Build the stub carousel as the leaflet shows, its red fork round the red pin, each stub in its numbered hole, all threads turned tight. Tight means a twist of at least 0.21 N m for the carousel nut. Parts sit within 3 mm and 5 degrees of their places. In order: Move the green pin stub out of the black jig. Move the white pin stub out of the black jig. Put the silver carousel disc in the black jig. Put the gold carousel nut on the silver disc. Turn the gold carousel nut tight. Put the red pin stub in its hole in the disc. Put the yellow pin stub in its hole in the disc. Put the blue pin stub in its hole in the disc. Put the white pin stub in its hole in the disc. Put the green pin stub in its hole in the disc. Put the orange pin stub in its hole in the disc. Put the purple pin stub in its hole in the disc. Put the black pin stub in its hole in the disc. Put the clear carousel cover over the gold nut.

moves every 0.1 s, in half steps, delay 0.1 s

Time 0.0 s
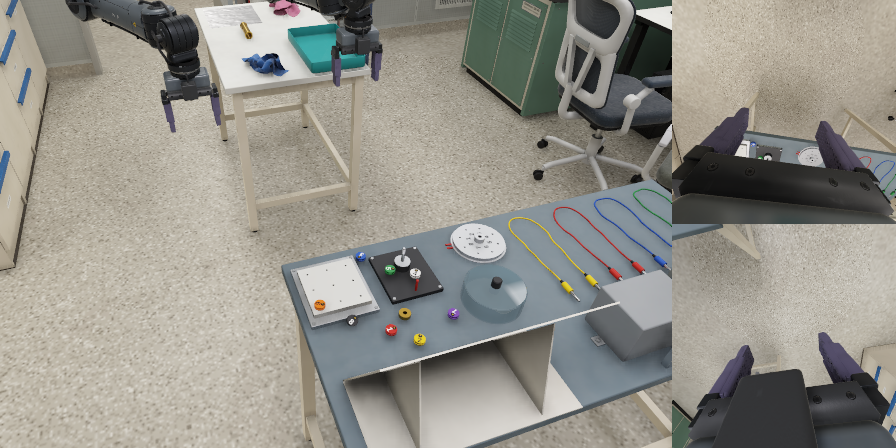C541 R418653513500600500405500468094e351599573 L515643552500600500595500532094e461603622

hold
B502500499
B509501496
B518501491
B528502486
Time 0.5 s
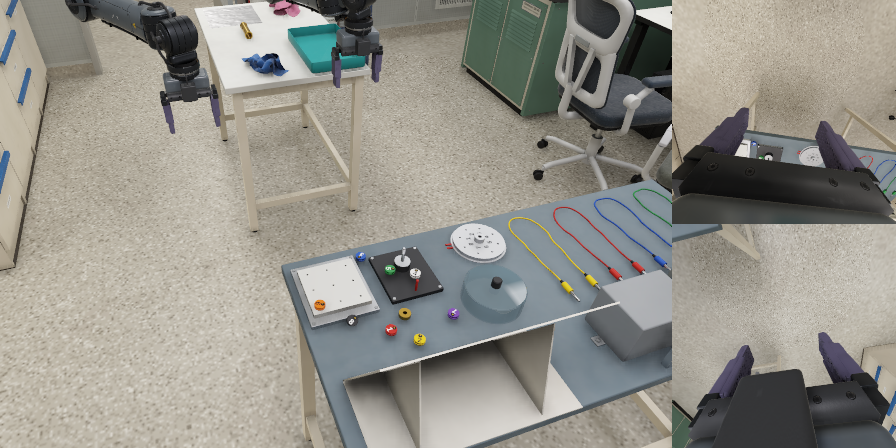C541 R418654511500600500405500469094e351599572 L515643549500600500595500531094e462603621

B536502482
B543502479
B550502476
B556503472
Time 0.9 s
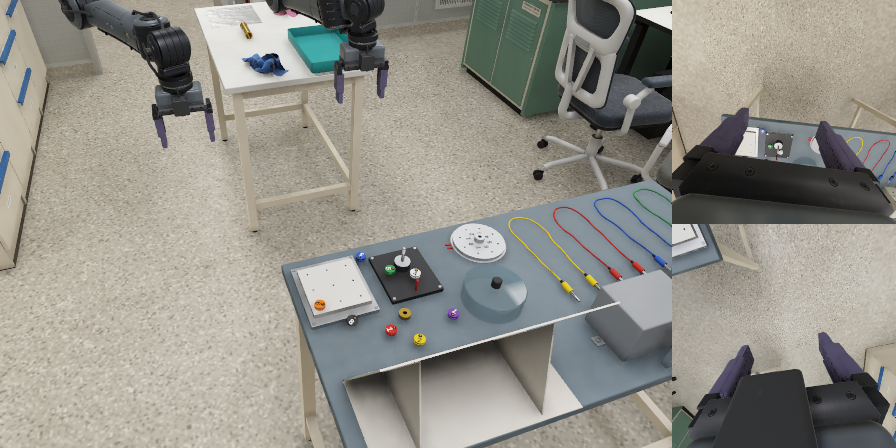C541 R418654493500600500403500475094e354599559 L516643526500600500597500525094e467603602

B560503470
B563503468
B566503467
B568503466
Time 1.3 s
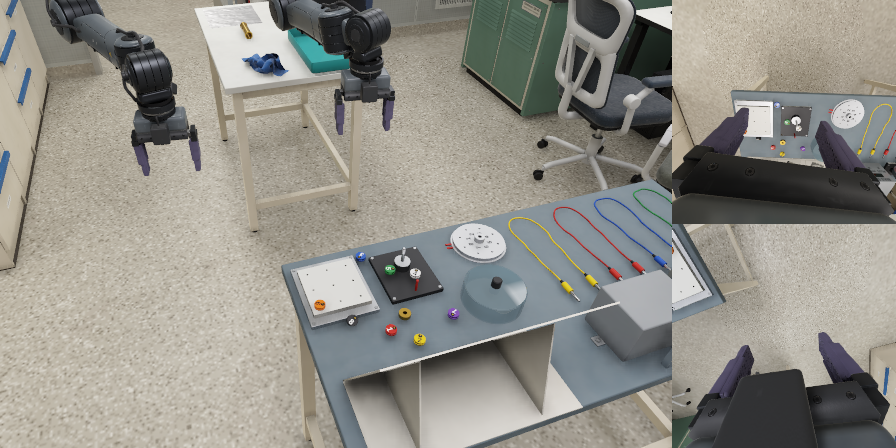C541 R415654464500600500401500484094e357599537 L516643487500600500599500516094e474603570

B568503467
B566503467
B564503468
B561502470
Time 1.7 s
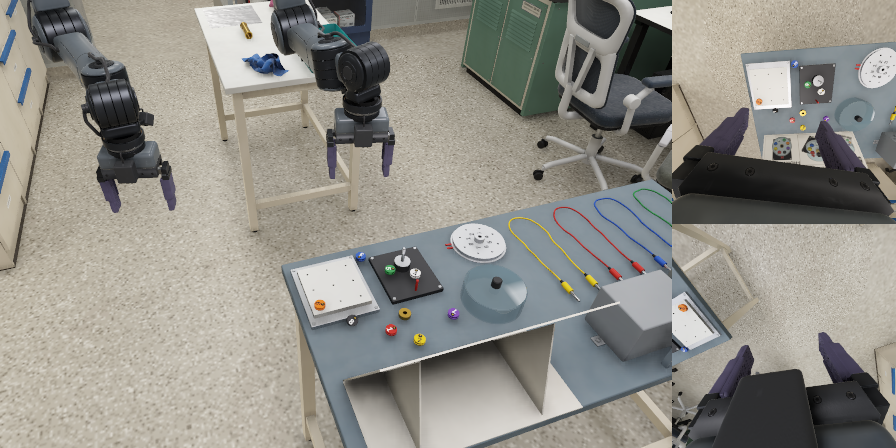C541 R408653433500600500400500494094e359599512 L511643446500600500600500506094e478603532

B556502472
B550502475
B543503478
B536502482
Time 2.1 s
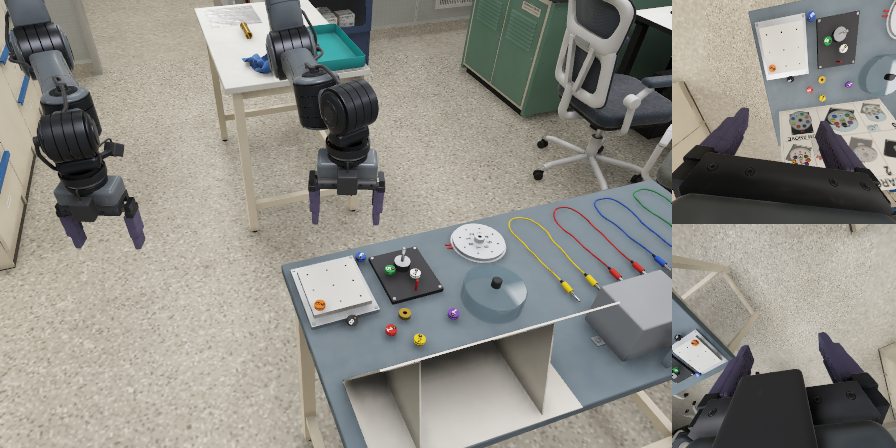C541 R400653409500600500400500503094e358599491 L504643413500600500600500497094e478603500

B528502486
B519501491
B510501495
hold
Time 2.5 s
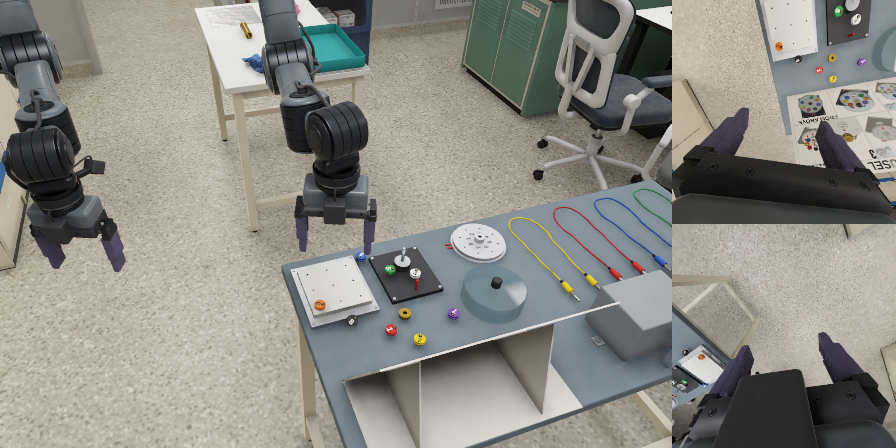C541 R396653398500600500400500507094e356599480 L500643398500600500600500493094e478603484

hold
hold
hold
hold
hold
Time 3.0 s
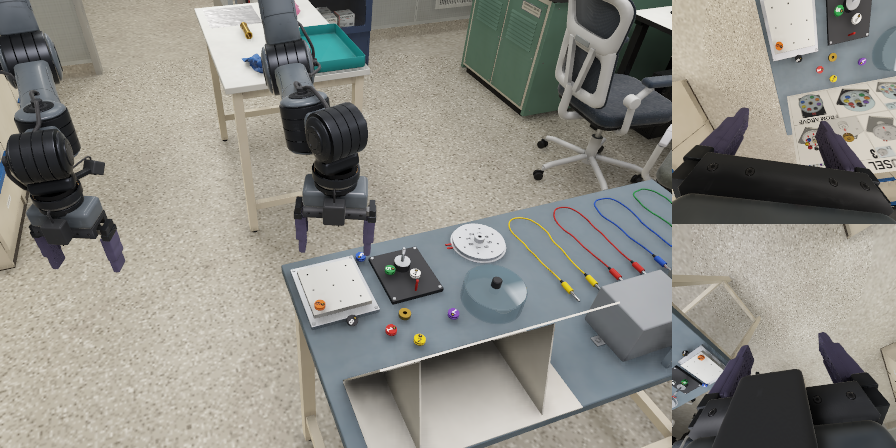C541 R396653398500600500400500507094e356599479 L500643398500600500600500493094e477603483

hold
L501500496497504497500
L505498488495508493500
L509494481493514486500
L511490472487522481500
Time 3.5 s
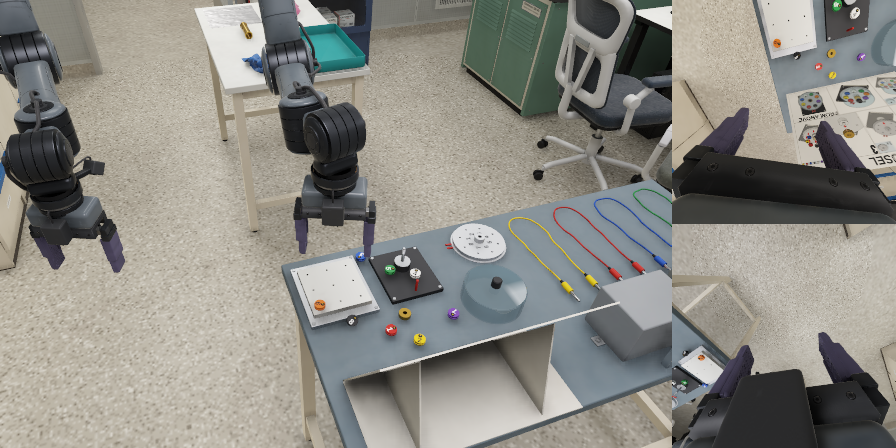C541 R396654398500600500400500507094e356599479 L501643397502600498599497490094e478603483

L510490467486530477500
L507488458484536473500
L502484452481544467500
L489482448478550465500
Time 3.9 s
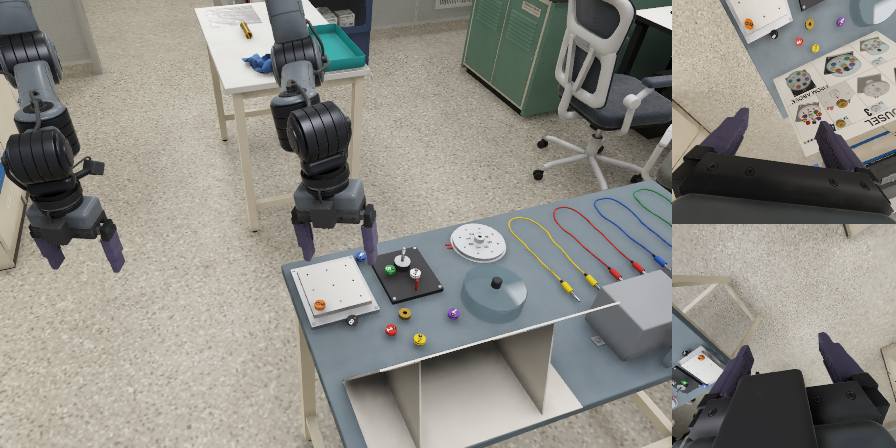C541 R396653398500600500400500507094e356599479 L503641389518597486593478470094e483602485

L476478445476556463500e546488511
L462474440475560462500e546486508
L445468439473564461500e556480506
L426464442470566464500e564474500
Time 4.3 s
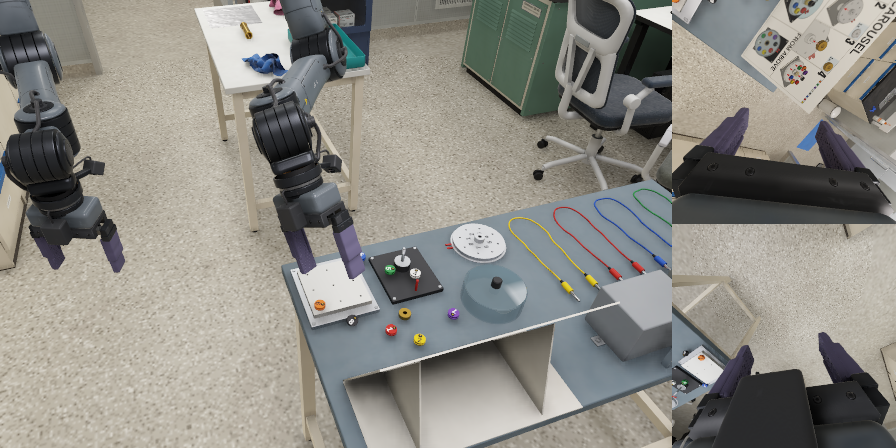C541 R396653398500600500400500507094e356599479 L498636377532585458564448443094e494599487

L409458443468566470500e569466488
L399458452470562479500e572456475
L403464466475556486500e574444466
L415474482481552494500e575434462
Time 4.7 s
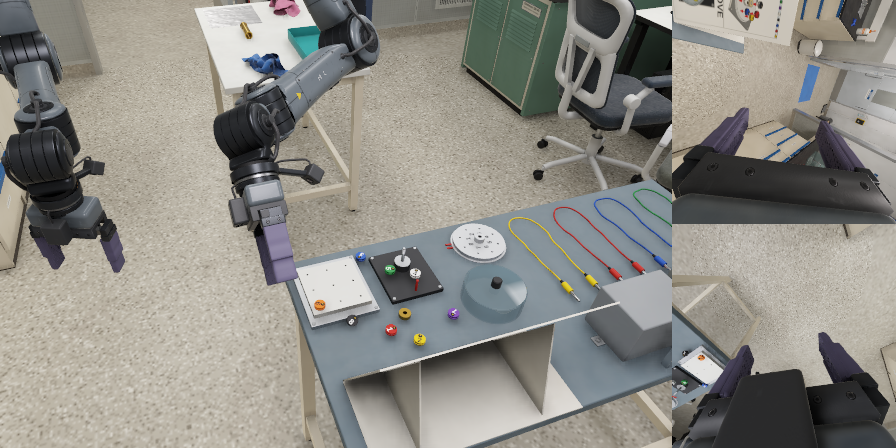C541 R396654398500600500400500507094e356599479 L479627365522565427518424438094e509591484

L436490500492546501500e577424463
L463508518502540504500e576416468
L491526537512532505500e570410474
L521540555520526504500e568404482
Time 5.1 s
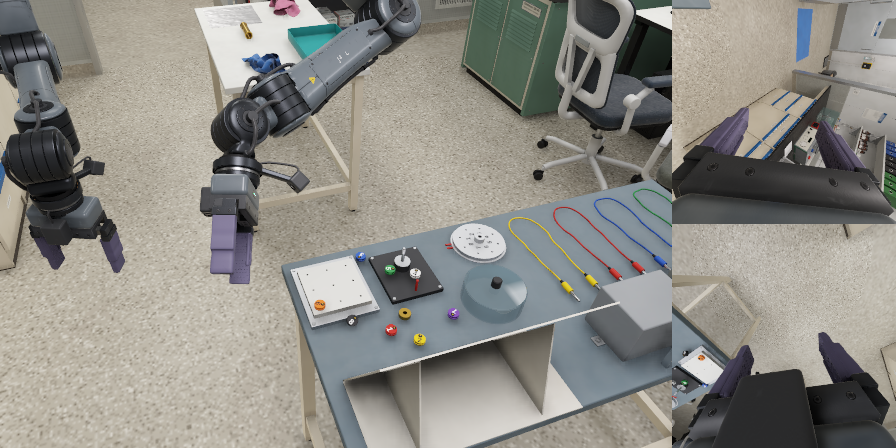C541 R396654398500600500400500507094e356599479 L464625364496558419495419442094e525575476

L549548572529518504500e562400493
L577552585536508502500e556402503
L599552596541498501500e548404512
L616546608544490501500e541408523
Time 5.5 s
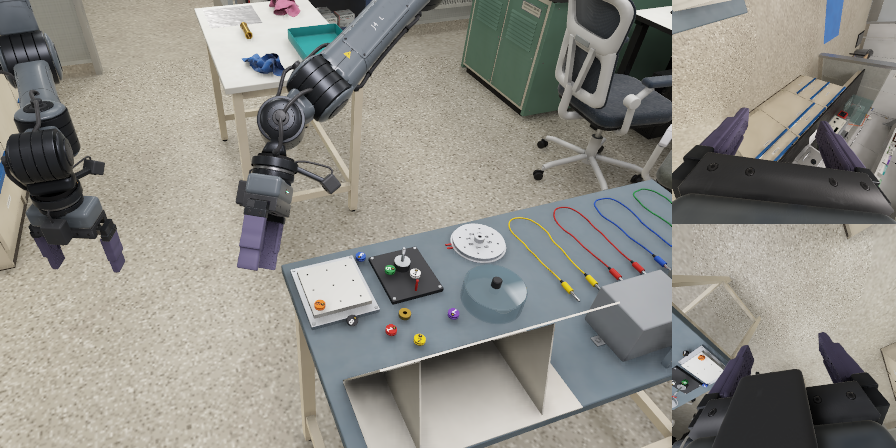C541 R396653398500600500400500507094e356599479 L474635380484573433487431429094e539555474

L625536616544482501500e535412530
L627528623544474501500e528420535
L621518626543468500500e523430541
L611508625538466499500e517440544
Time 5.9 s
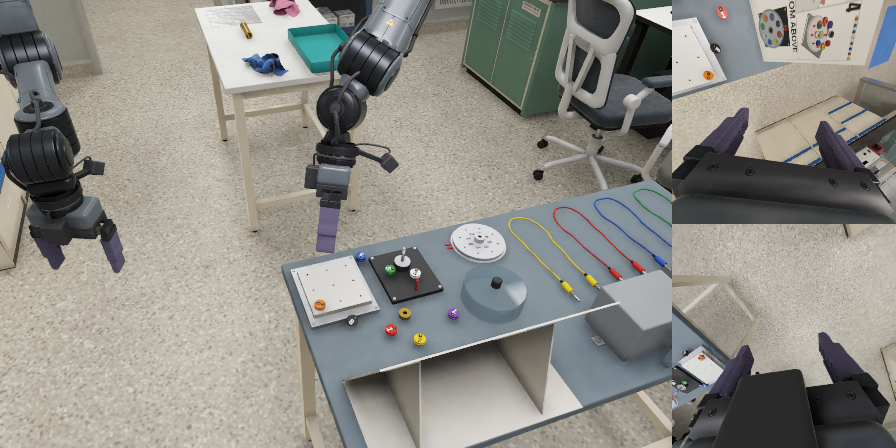C541 R396654398500600500400500507094e356599479 L500644405490590458498458409094e547535481

L598500622535466499500
L586496614533466499500
L570494606530468499500
Re499500502 L553492591524470500500e503472537
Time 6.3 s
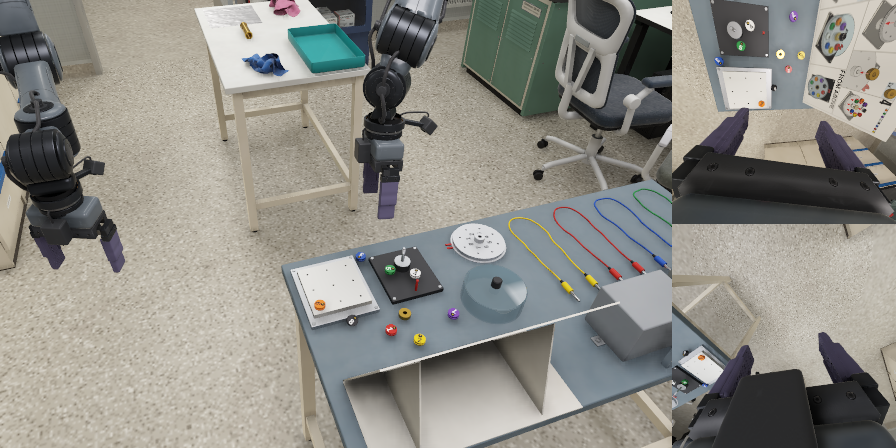C541 R396653398500600500400500507094e356599479 L522644432498598482522483404094e550523491

L541490575518474500500
L527492558514480502500
L519494543513486500500
L512496523
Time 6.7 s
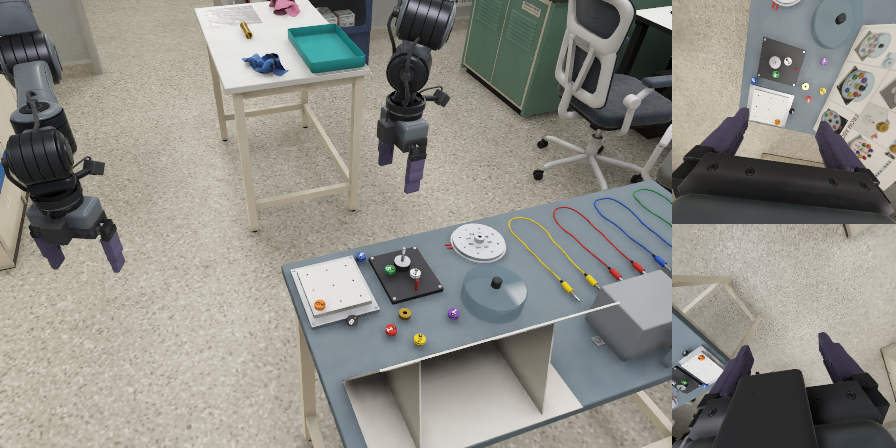C541 R396654398500600500400500507094e356599479 L532643449500600497541497409094e550517498

hold
L500500503500498500500
hold
hold
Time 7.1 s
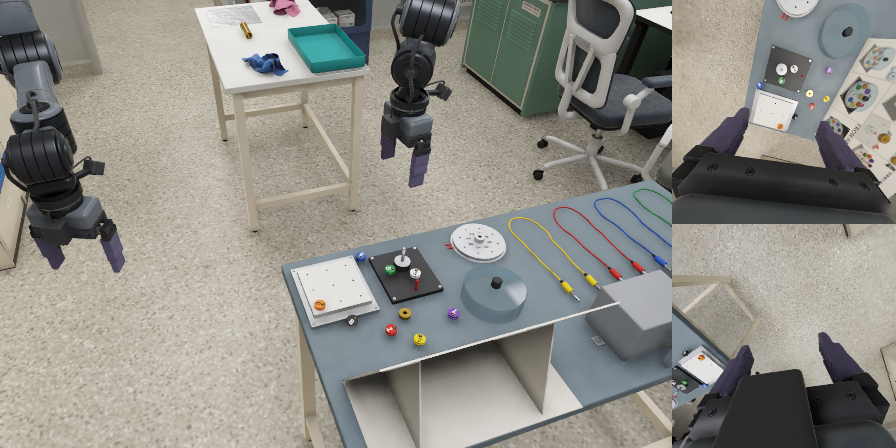C541 R396654398500600500400500507094e356599479 L533642452500600500544500410094e550516499

hold
R500504500 L498506499e502512501
R500514500e501512498 L498514499e500518503
R500524500e501524498 L500522500e500524500
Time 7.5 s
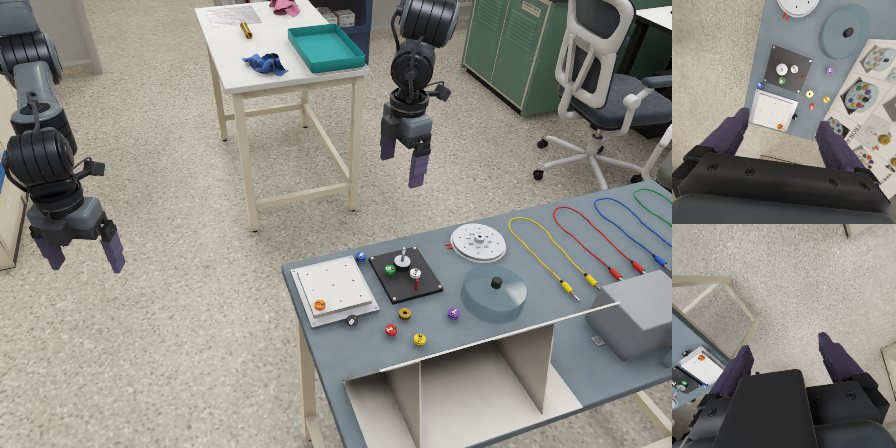C541 R396654398500600500400500507094e356599479 L533643452500600500544500410094e550517499

R502530501e500534500 L500532503e500532500
R500538500e500538500 L500538500e500540497
R499548502e500540500 L500546500e501544496
R500550500e502540501 L500550500e501546493
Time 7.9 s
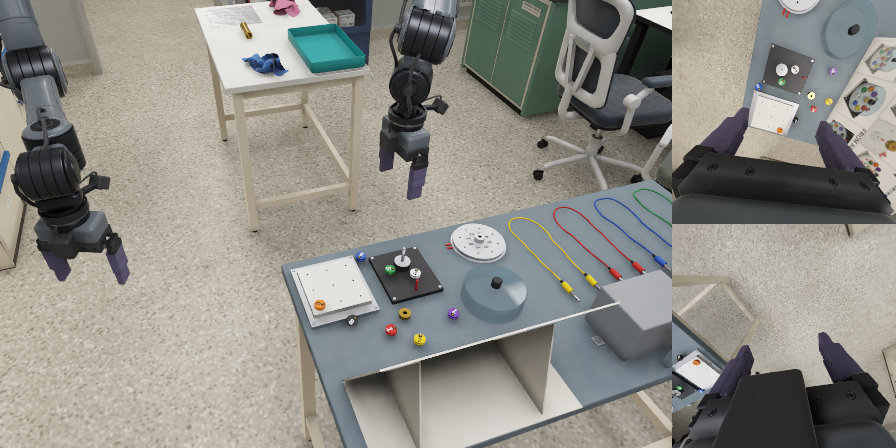C541 R396662398500600500400500507094e356606479 L533651452500600500544500410094e550524499

R500544500e500540500 L500546500e501544496
R498538499e500540500 L501540498e500540500
R500538500e500540500 L502538501e500540500
R500540500e500540500 L500540500e500540500
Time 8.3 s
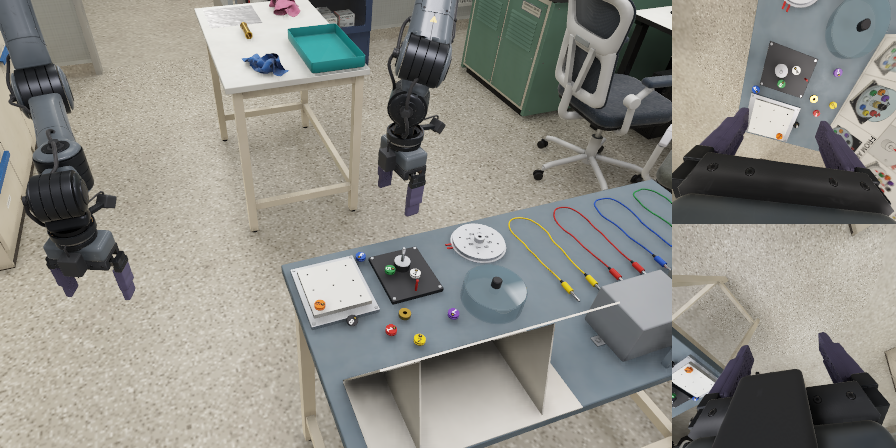C541 R396672398500600500400500507094e357615479 L533661452500600500544500410094e550533498

R500542500e500540500 L500542500e500542500
R500540500e500540500 L500538500e500540500
R500538500e500540500 L500536500e500538500
R500538500e500540500 L500538500e500540500
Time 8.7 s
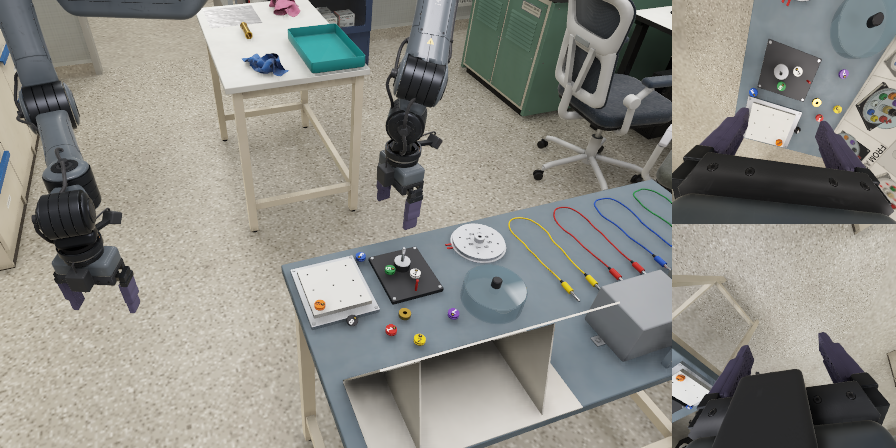C541 R396681398500600500400500507094e357624479 L533670452500600500544500410094e550542498

R500538500e500540500 L500540500e500542500
R500540500e500540500 L500542500e501542498
R500540500e500540500 L500540500e500540500
R500540500e500540500 L500538500e500540500
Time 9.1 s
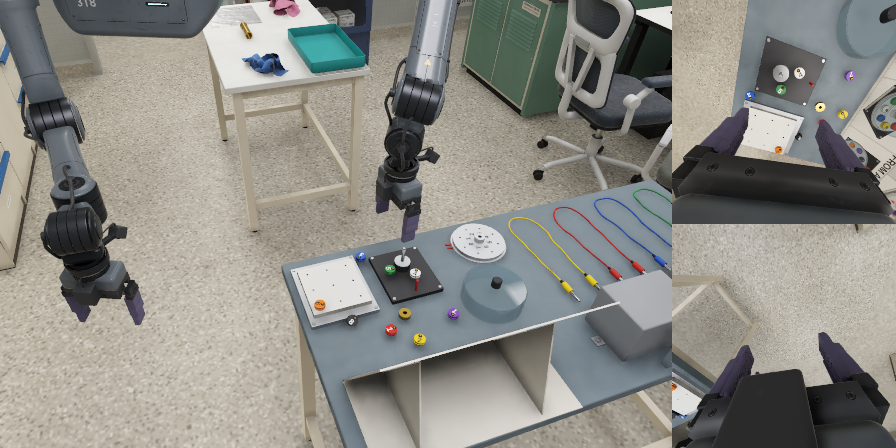C541 R396690398500600500400500507094e357633479 L533679452500600500544500410094e550551498

R500540500e500540500 L500540500e500540500
R500542500e500540500 L500540500e500542497
R500540500e500540500 L500540500e500540500
R500538500e500540500 L500538500e500540500
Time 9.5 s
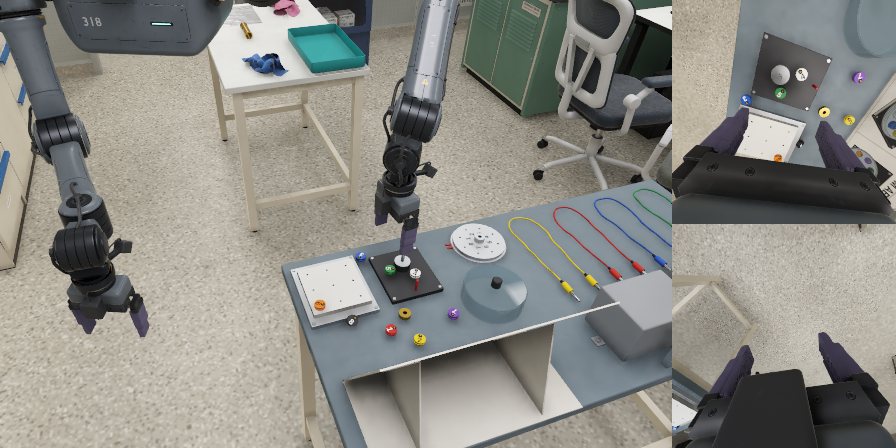C541 R396699398500600500400500507094e357642479 L533688452500600500544500410094e550560498

R500538500e500540500 L500538500e500540500
R500538500e500540500 L500538500e500540500
R500540500e500540500 L500540500e500542500
R500538500e500540500 L500538500e500540500
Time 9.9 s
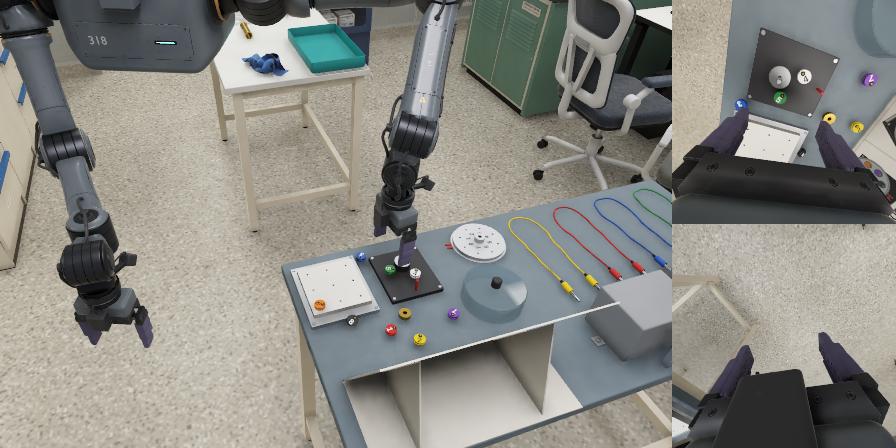C541 R396708398500600500400500507094e357651479 L533697452500600500544500410094e550569498

R500536500e499540502 L500536500e499538502
R500530500e497540500 L500530500e499534504
R500520500e498530499 L500520500e499526504
R500510500e500514500 L500510500e500514503
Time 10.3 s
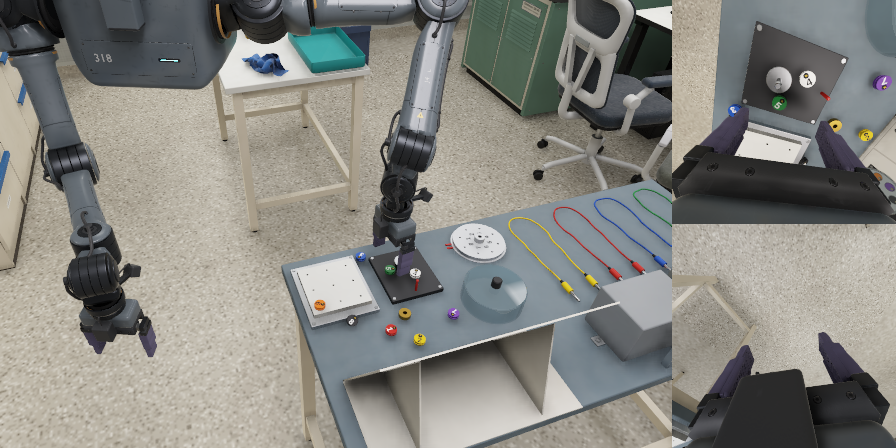C541 R396715398500600500400500507094e356660479 L533704452500600500544500410094e550577498

hold
hold
hold
hold
hold
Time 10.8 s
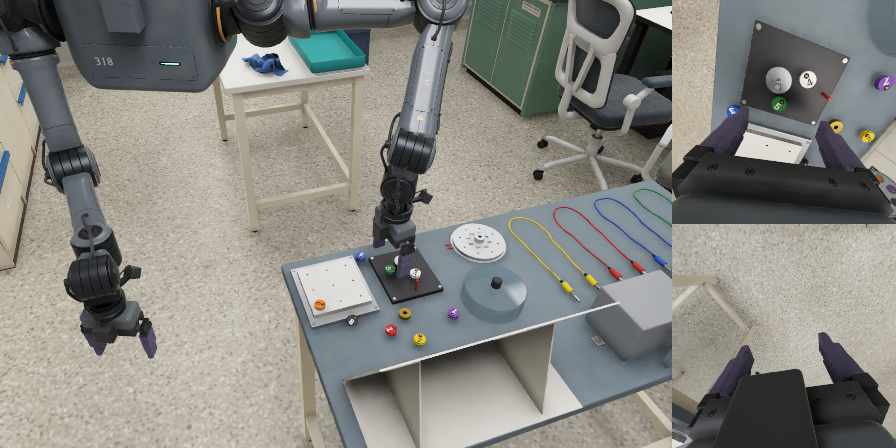C541 R396716398500600500400500507094e356661479 L533704452500600500544500410094e550579499

L503512508500502500460
L505522515500502500460
L504524517500500500460
L504520514500500500460
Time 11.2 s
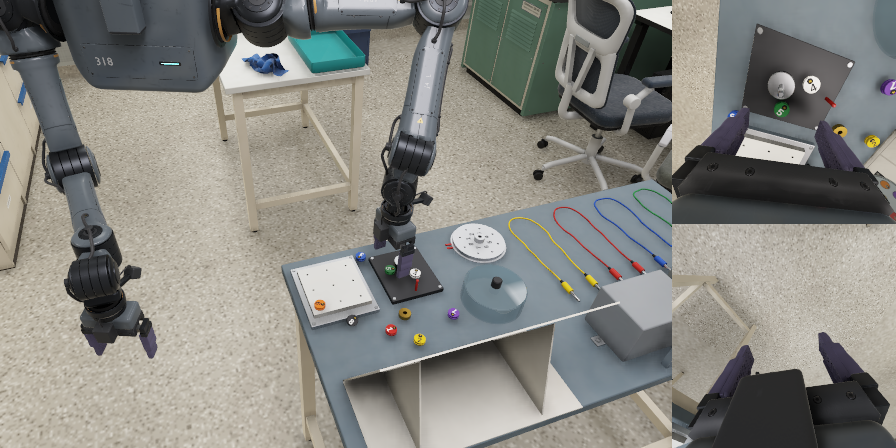C541 R396716398500600500400500507094e356661479 L534708454500600500543500410085e550579499

L503510508500500500460
L503502503500500500471
hold
hold
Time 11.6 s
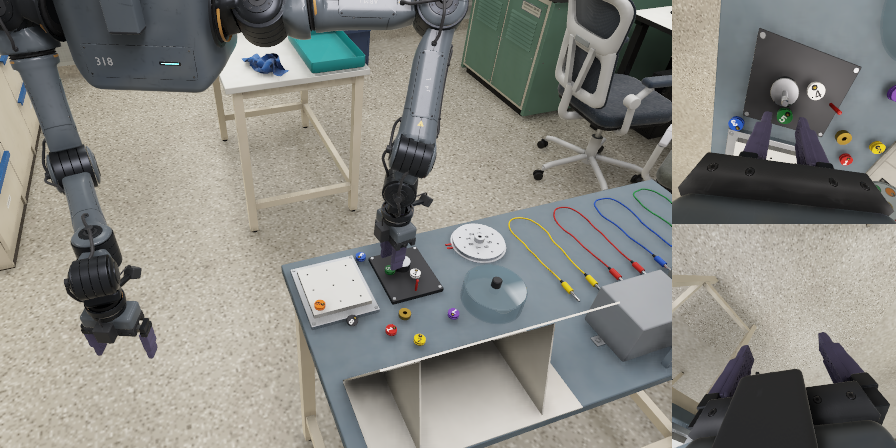C541 R396716398500600500400500507094e356661479 L534709456500600500543500410034e550580498

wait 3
L498518499
L497534497
L498536499
L500526500
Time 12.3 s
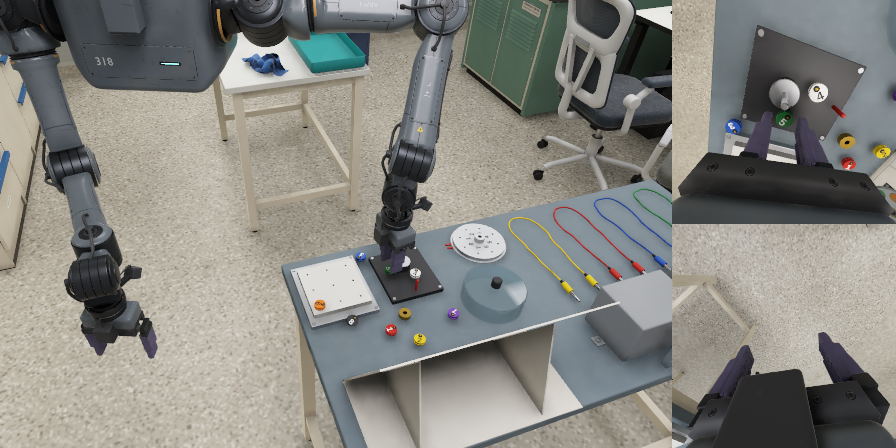C541 R396716398500600500400500507094e356661479 L534713456500600500543500410034e550582496

L502514501
hold
hold
L500500500501500498466
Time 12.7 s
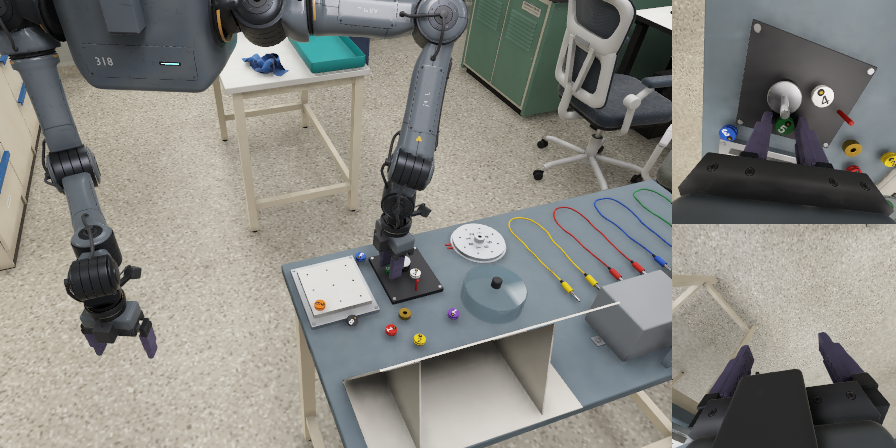C541 R396716398500600500400500507094e356661479 L534717456500600500543500410034e550584494

hold
hold
hold
hold
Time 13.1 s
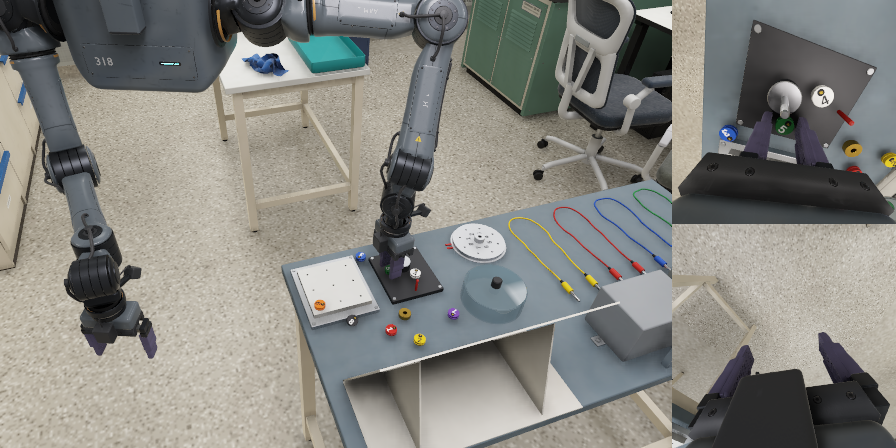C541 R396716398500600500400500507094e356661479 L534717456501600501543500410029e550585494

hold
L498496499
L500474500
L503446500
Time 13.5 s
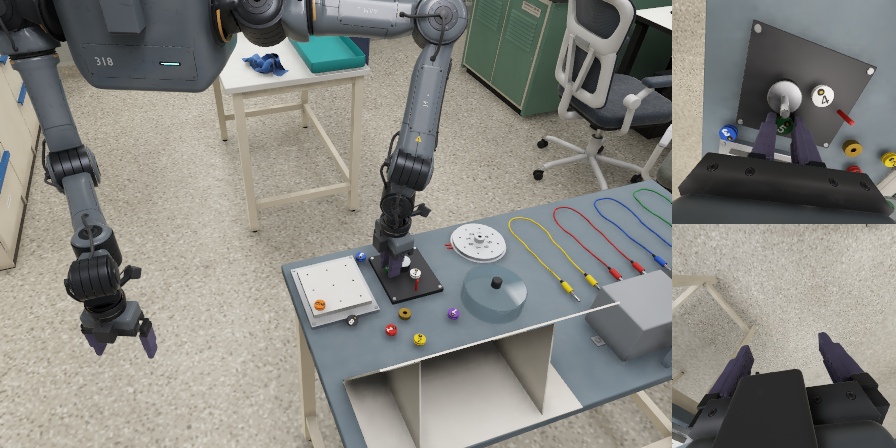C541 R396716398500600500400500507094e356661479 L534717456500600501543500410023e550584494

L505422504
L511416512
L529440533
L547474556
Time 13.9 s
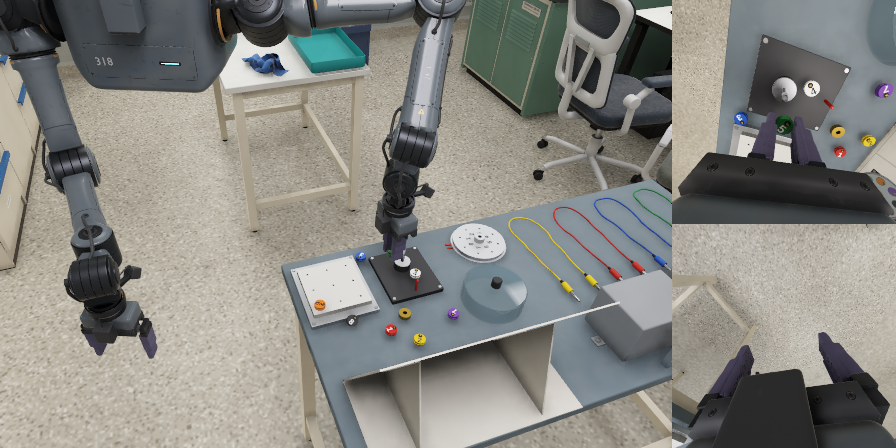C541 R396716398500600500400500507094e356661479 L535701457501600500543500410023e550575503

L556510570e493474536
L559534569e496490520
L557544565e499498504
L556546567e501506498
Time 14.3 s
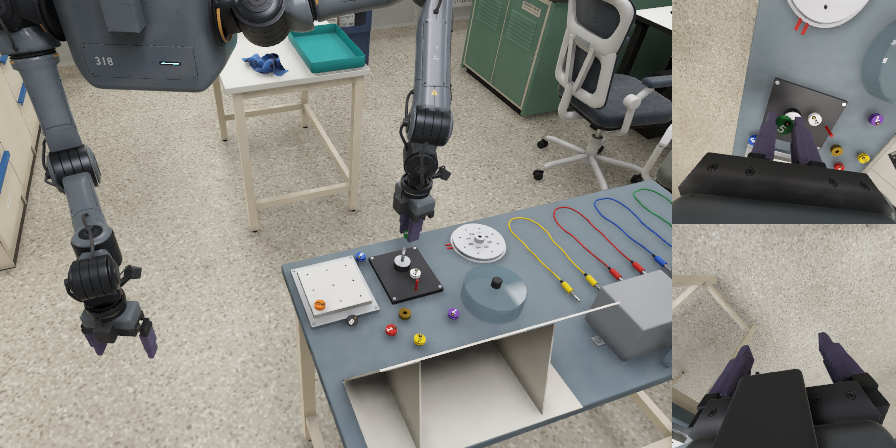C541 R396716398500600500400500507094e356661479 L547702470500600501543500410023e549569510

L556546567
L553546561
L534546540
L515544516
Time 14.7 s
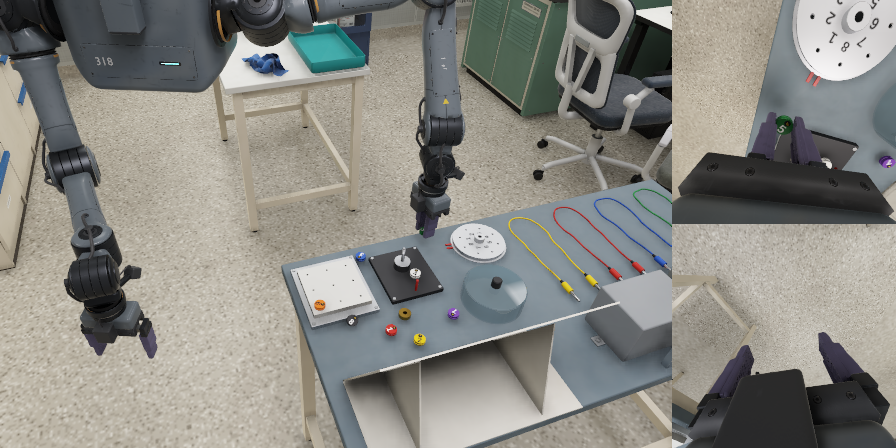C541 R396716398500600500400500507094e356661479 L559712485500600501543500410023e549571508

L503532503
L500520500
hold
hold
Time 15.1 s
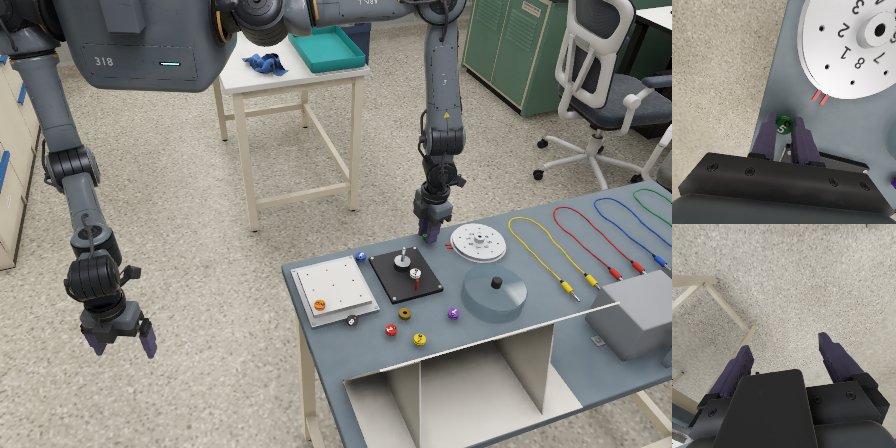C541 R396716398500600500400500507094e356661479 L561719487500600500543500410023e550577504

L500500500
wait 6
L500500500500500500510
hold
hold
hold
hold
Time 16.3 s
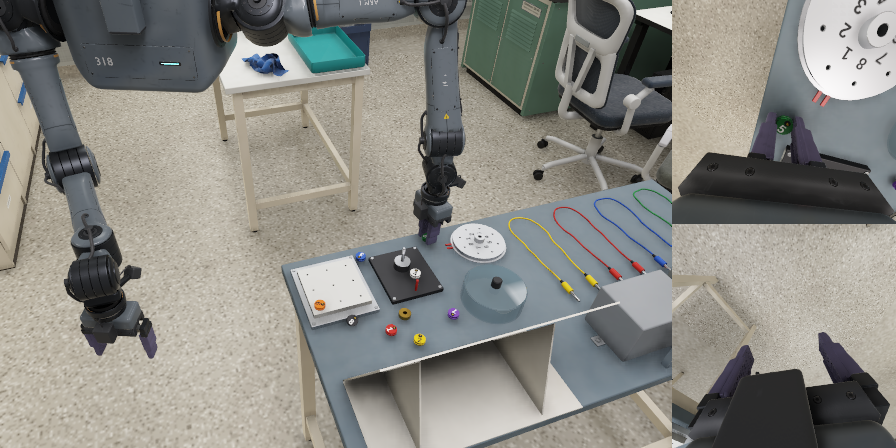C541 R396716398500600500400500507094e356661479 L561720487500600501543500410023e550577504

hold
L498486499
L498464496500504500500
L494454482500520500500
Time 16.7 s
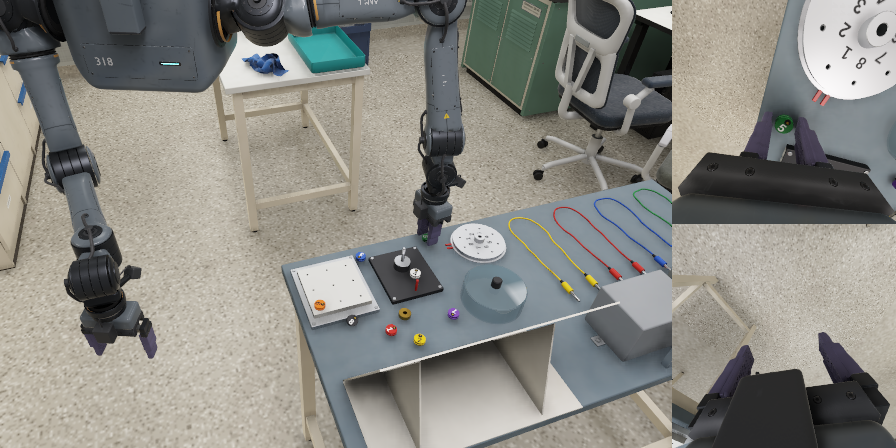C541 R396716398500600500400500507094e356661479 L561719487500600501543500410033e550576504

L486458459500542500500
L477470435500558500500
L473480427500562500500
L473484424502562501500
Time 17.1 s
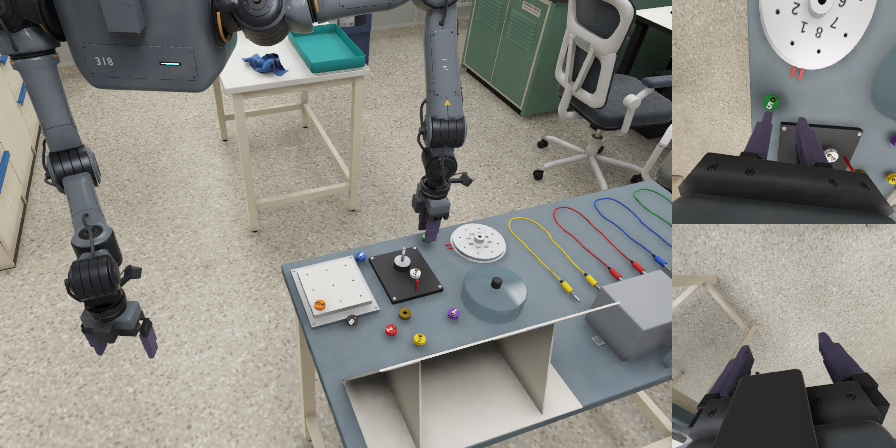C541 R396716398500600500400500507094e356661479 L558710478501600500516500401033e549571507

L473486424502562501500
L472488425499562502500
L472490425499560502500
L479500442500548500500
